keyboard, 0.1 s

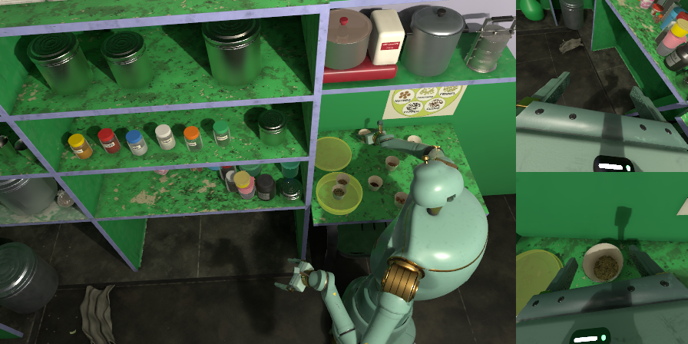R 505 1739 1462, -31 56 77, 93 3 36, 94. L 17 1627 616, -71 57 40, 49 0 87, 110. Base. Camera 1800, -5 82 57, 100 6 0

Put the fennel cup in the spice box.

-
